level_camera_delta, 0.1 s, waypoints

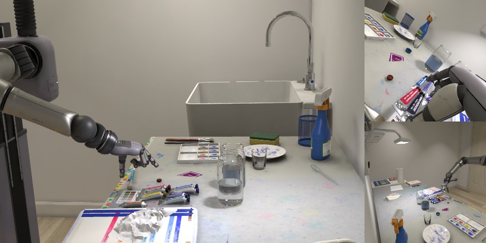R -136 436 1240, 21 94 27, 97 -24 8, 60, tips 13 -11 103, 13 88 104, 5 36 63, -8 34 56. Camera 1265, -1 24 97, 100 4 0

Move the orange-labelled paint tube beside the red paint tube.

R482524488479470505501t500500500i500501500m500500500r500500501
